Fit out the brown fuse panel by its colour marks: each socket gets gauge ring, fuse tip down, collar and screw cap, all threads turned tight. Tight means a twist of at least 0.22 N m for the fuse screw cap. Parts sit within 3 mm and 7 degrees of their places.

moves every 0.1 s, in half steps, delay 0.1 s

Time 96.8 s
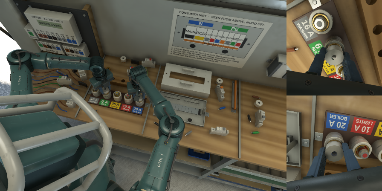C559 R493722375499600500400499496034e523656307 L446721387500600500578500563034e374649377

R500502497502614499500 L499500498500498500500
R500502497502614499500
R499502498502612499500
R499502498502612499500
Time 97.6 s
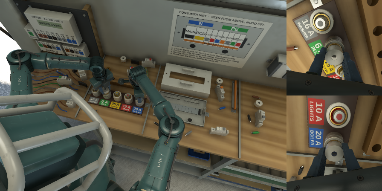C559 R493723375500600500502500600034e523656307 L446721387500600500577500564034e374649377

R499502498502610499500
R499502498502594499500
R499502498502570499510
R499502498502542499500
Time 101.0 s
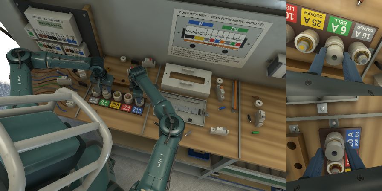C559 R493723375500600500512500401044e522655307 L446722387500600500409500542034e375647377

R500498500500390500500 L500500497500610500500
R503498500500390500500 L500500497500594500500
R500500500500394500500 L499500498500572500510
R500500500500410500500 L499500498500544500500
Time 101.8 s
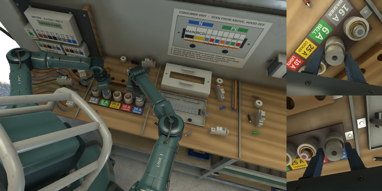C559 R493723375500600500597500475044e522655307 L446722386500600500473500596044e375647377

hold
R500500500500500500463
hold
hold
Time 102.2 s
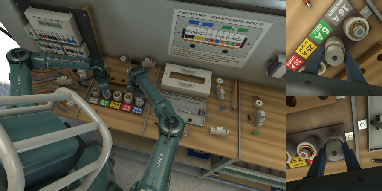C559 R493722375500600500597500478034e523655307 L446722386500600500473500596044e374647377

hold
R500500500500544500500 L500500500500456500500e501496502
R500500500500588500500 L500500500500412500500
R500500500500608500500 L500500500500390500500
R500500500500608500500 L500500500500390500500e501500502
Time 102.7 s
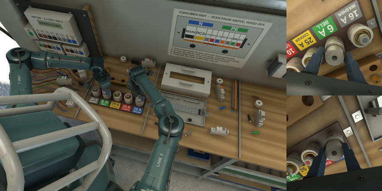C559 R493723375500600500575500434034e522655307 L446722386500600500430500572044e375647377

R500500500501610502500 L500500500500388500500
R500500500501610502500 L500500500500388500500
R500500500500610500500 L500500500500388500500
R500500500503610500500 L500500500500390500500e501500502
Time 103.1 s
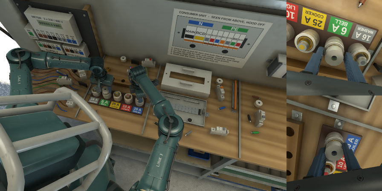C559 R493723375500600499507499400034e522655307 L446722387500600500400500500044e374648377

R500500500503610500500 L500500500500390500500
R500500500503610500500 L502500499500388500500
R500500500503610500500 L500500500500388500500e498498501
R500500500503610500500 L500500500500390500500
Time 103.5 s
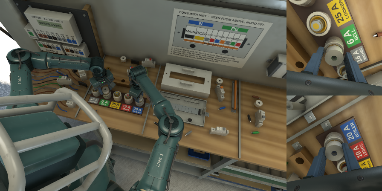C559 R493723375500600499434499425034e522655307 L446722387500600500430500428044e374648377

R500500500502610499500 L500498500500390500500
R500500500502610499500 L500500500500388500500
R500500500502610499500 L500500500499388498500
R500500500502610499500 L499500498499390498500e497498500
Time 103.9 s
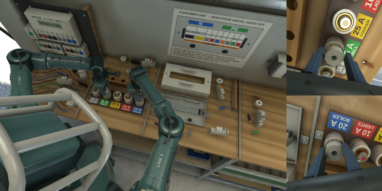C559 R493723375499600499401499484034e523656307 L446722387500600500492500400044e374648377

R500500500502610499500 L499498498500390500500
R501500502502608499500 L500498500500388500500
R501500502502610499500 L500500500500388500500
R501500502502610499500 L500502500500388500500e501498502
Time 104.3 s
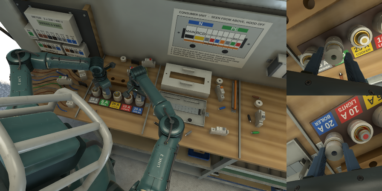C559 R493723375499600500419499558034e523656307 L446722386500600500566500425044e374648377

R501500502502610499500 L500500500500390500500
R501500502502610499500 L500500500500390500500
R500500500502610499500 L500500500499388498500
R500500500502610499500 L500500500499388498500
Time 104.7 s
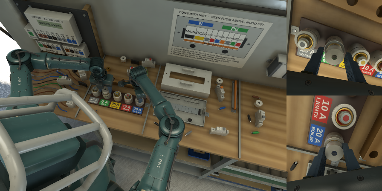C559 R493723375499600500484500599034e523656307 L446722386500600500600500494044e374649377

R500500500502610499500 L500500500500388500500e500500500
R500500500502608499500 L500500500500392500500
R500500500502590499500 L501500502500410500500
R500498500502568499510 L500500500500430500460
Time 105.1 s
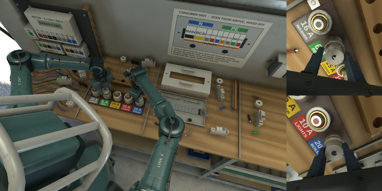C559 R493723375499600500557500582034e523656307 L446722387500600500575500566044e374649377

R500498500502542499500 L500500500500458500460
R503500500502520499500 L500500497500480500460
R503500500500506500500 L499500498500494500465
R500500500
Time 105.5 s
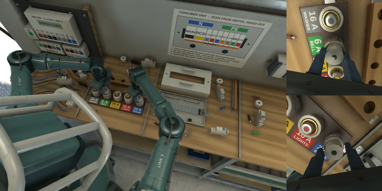C559 R493723375500600500577500564044e523656307 L446722387500600500554500584034e374650377

R497500500500500500500
hold
hold
hold
R500500500499456498500 L500500500500544500500e501490502
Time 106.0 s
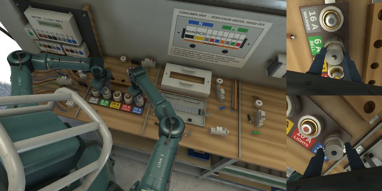C559 R493723375500600500577500564044e523656307 L446722387500600500554500584034e374650377

R500500500499412498500 L500500500500588500500
R500500500500392500500 L500500500500610500500
R500498500500392500500 L500500500500612500500
R500500500500392500500 L500500500500612500500
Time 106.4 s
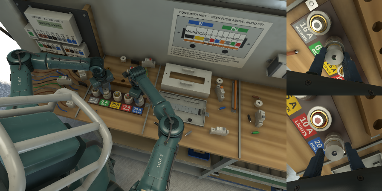C559 R493723375500600500528500596044e523656307 L446722387500600500592500539034e374649377

R500500500499390498500 L500500500500612500500e504492502
R500500500499390498500 L500500500500610500500
R500498500500390500500 L500500500500612500500
R500500500500390500500 L500500500500612500500
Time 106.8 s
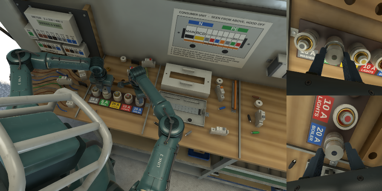C559 R493723375500600500452500588044e523656307 L446722387500600500592500461034e374648377

R500500500500390500500 L500500500500612500500
R500500500499390498500 L502500499500610500500e501494502
R500500500499392498500 L502500499500610500500
R500500500500392500500 L502500499500612500500
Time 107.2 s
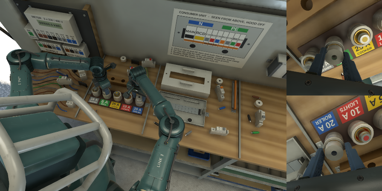C559 R493723375500600500404500528044e523656307 L446722387500600500537500407034e374648377

R502500499498390501500 L502500499502612499500
R503500500500390500500 L502500499502612499500e504494502
R500500500500390500500 L502500499500612500500
R500500500499390498500 L502500499502612499500
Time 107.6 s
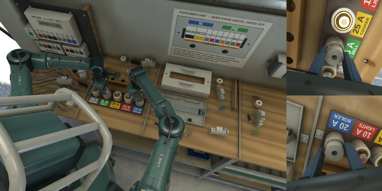C559 R493723375500600500408500461044e523656307 L446722387500600500468499405034e374648377

R500500500499390498500 L502500499502612499500
R500500500500390500500 L502500499502612499500
R502500499500390500500 L502500499502612499500e501494502
R500500500500390500500 L502500499502612499500
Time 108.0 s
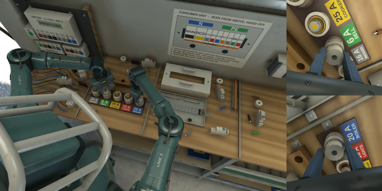C559 R493723375500600500472500404044e523655307 L446722387499600500406499466034e375647377

R500500500499392498500 L502500499500612500500
R500500500499392498500 L502500499500612500500
R500498500500390500500 L500500497500610500500e498498501
R500498500498390501500 L500500497500610500500
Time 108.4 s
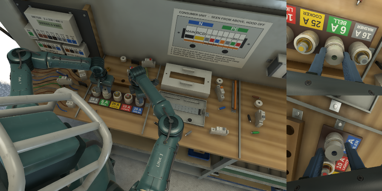C559 R493723375501600500539500408044e522655307 L446722387499600500406499535034e375647377

R500500500497394500500 L500500497500608500500
R499500498499410498500 L500500497500592500500e498496501
R499500498500430500460 L499500498500570500510
R502500499500458500460 L499500498500542500500
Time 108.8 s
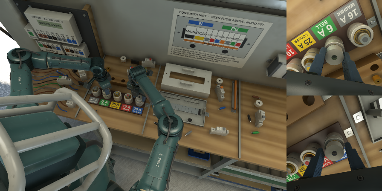C559 R493723375500600500593499464044e522655307 L446722387500600500460500591035e375647378

R500500500500480500460 L500500500500520500500
R500500500500494500465 L500500500500508500500
hold
L500500500
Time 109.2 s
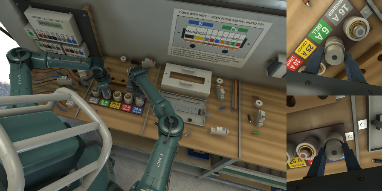C559 R493723375500600500597500477034e522655307 L446722387500600500473500596044e375647378

hold
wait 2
L500500500500456500500
L500500500500410500500e498500501
L500500500500390500500
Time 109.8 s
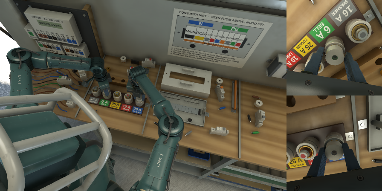C559 R493723375500600500597500477034e522655307 L446722386500600500454500589044e375647378

L500500500499390498500
L500500500500390500500e498500501
L498500501500390500500
L500500500500390500500
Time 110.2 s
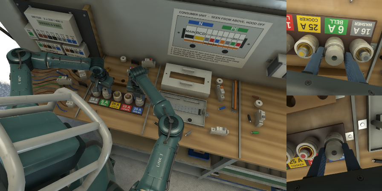C559 R493723375500600500597500477034e523655307 L446722387500600500405500530044e375647377

L500500500500388500500e501500502
L500500500500388500500
R500500500500508500500 L500500500500390500500
R500500500500544500500 L500500500500390500500
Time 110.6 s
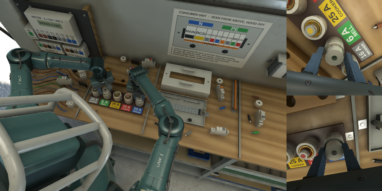C559 R493723375500600500597500475034e523655307 L446722387500600500417500445044e374648377

R500500500500582500500 L500500500500388500500e501498502
R500500500500602500500 L500500500500388500500
R500500500501608502500 L500500500500390500500
R500500500501608502500 L500500500500390500500
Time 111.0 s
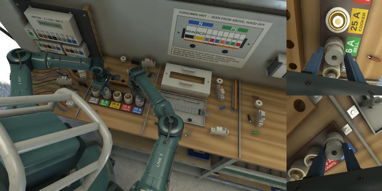C559 R493723375500600499569499427034e522655307 L446722387500600500472500404044e375648377

R500500500503608500500 L500500500499390498500e500500500
R500500500503608500500 L500500500499388498500
R500500500503608500500 L500500500500388500500
R500500500503608500500 L499500498500390500500
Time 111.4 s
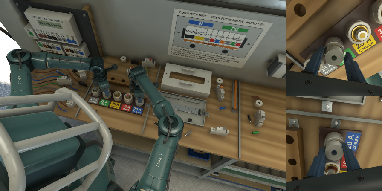C559 R493723375500600499498499400034e522655307 L446722387500600500549500413044e374648377

R500500500503610500500 L502500499500390500500e501498502
R500500500503610500500 L500500500500388500500
R500500500502608499500 L500498500500388500500
R500500500502608499500 L499498498499390498500
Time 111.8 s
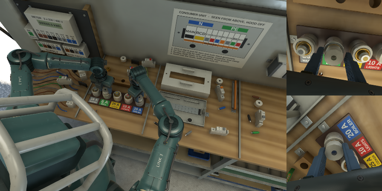C559 R493723375499600499422499437034e522656307 L446722387500600500599500484044e374649377

R500500500502608499500 L500500500499390498500
R500500500502608499500 L500500500498390501500e504496502
R500500500502608499500 L500500500498392501500
R500500500502608499500 L500500500500408500500
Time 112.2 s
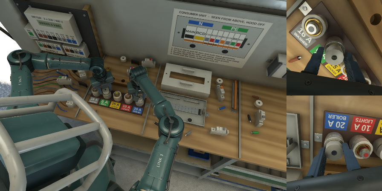C559 R493723375499600500400499500034e523656307 L446722387500600500586500550044e374649377

R500500500502604499500 L499502498500430500460
R500500500502590499500 L500500500500458500460
R500500500502568499500 L500498500500480500460
R500500500502538499500
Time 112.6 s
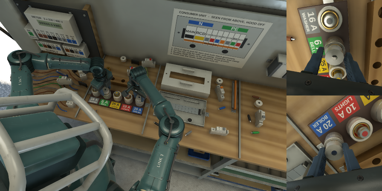C559 R493724375499600500422499563034e523656307 L446722387500600500557500582044e374650377

L500500500
R500500500500508500500
L500500500500500500461
hold
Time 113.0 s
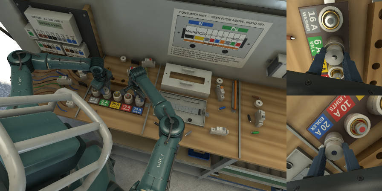C559 R493724375500600501429500570034e523656307 L446722387500600500556500583034e374650377

hold
R500500500500504500510
hold
hold
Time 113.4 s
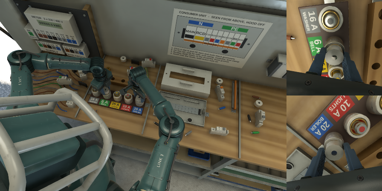C559 R493724375500600501430500571043e523656307 L446722387500600500556500583034e374650377

hold
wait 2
R500490500
R500474500
R500466500500488500500 L500500500500524500500
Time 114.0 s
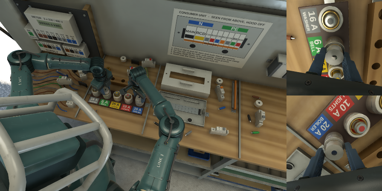C559 R493723375500600500430500572044e523656307 L446722387500600500556500583034e374650377

R500474500500470500500 L500500500500566500500
R500482500500448500500 L500500500500598500500e504494502
R500486500499426498500 L500500500500608500500
R499486498499412498500 L500500500500608500500
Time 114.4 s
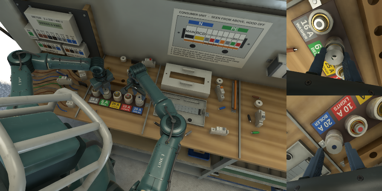C559 R493717375500600501417499557044e524653307 L446722387500600500584500555034e374650377

R499486498500406500500 L500500500500608500500
R500488500500406500500 L500500500502610499500e500496500
R503488500499406498500 L500500500502610499500
R500488500499406498500 L500500500500610500500
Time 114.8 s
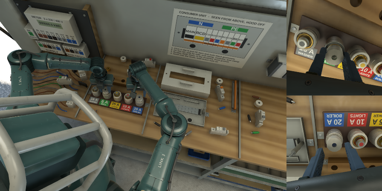C559 R493714375500600500401500486044e524651307 L446723387500600500596500470034e374649377

R502486499498406501500 L500500500500610500500
R502486499498406501500 L502500499500610500500e501492502
R504488499500406500500 L502500499500610500500
R504488499500406500500 L502500499500610500500
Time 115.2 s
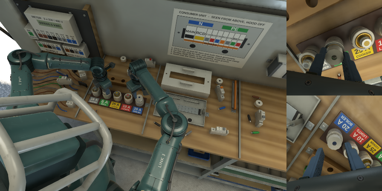C559 R493711375500600500431499427044e525649307 L446723387499600500547500412034e375648377

R504488499500406500500 L502500499500610500500
R506488498499404498500 L502500499500610500500
R507490497499404498500 L502500499500610500500e501494502
R509490498500406500500 L502500499500610500500
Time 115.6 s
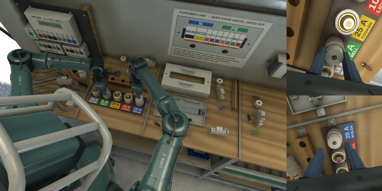C559 R494709374500600500493500400044e525648306 L446723387499600500470500405034e375648377

R509492498500406500500 L502500499500610500500
R510492497500406500505 L502500499500610500500
R510494497499406498500 L502500499500610500500e498494501
R513496497499422498500 L502500499500600500500
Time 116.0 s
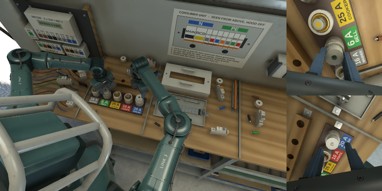C559 R496708374500600500550500413045e527648306 L446723387500600500416500445034e375648377

R515498496500450500500 L502500499500582500500
R515498496500476500500 L502500499500554500500
L502500499500526500500
hold
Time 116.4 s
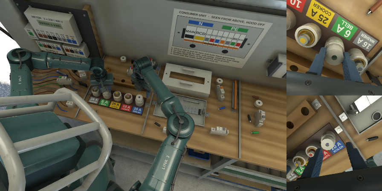C559 R499707373500600500580500439049e529647305 L446723387500600500400500498034e375648377

hold
L500500500500504500510
hold
hold
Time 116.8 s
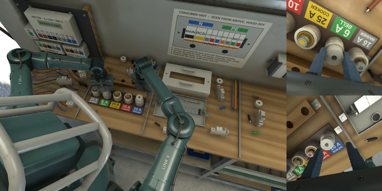C559 R499707373500600500580500440049e529647304 L446723387500600500400500502035e375648377

L500500500
L500496500
L500478500
L501456502499494498500
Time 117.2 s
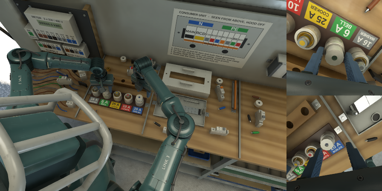C559 R499707373500600500580500440049e529647305 L446722387500600500400500503044e375647377

L503438507496464498500
L507432518492430499505e496476498
L514446540487410497500e507478502
L522468562489406496500e518486506
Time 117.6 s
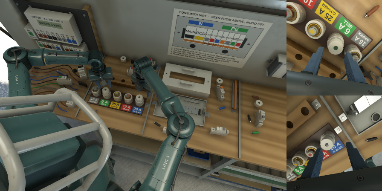C559 R499707373500600500580500440049e529647305 L447711388501600498402501478047e374644377

L526486574489406493500
L527496578491406492500
L527500581492406491500
L528500583497406490500
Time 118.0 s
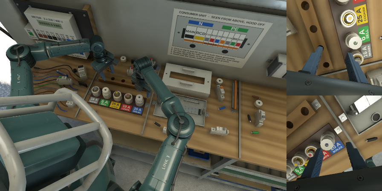C559 R499707373500600500580500440049e529647305 L453707405510599493445500416049e380644379

L528498583498406488500e526498507
L528498583498406488500e533496509
L528498585501406489500e535498508
L526500587504406489500e536500507
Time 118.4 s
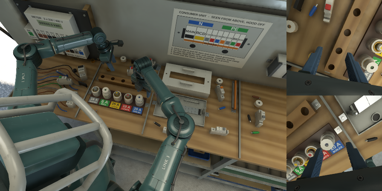C559 R499707373500600500580500440049e529647305 L458707420519598500501500400049e384643380

R500502500 L523500586505406491500e545500508
L523500586507406489500e553500509
L522508585508406491500e561504505
L517520579509410492500e572510506
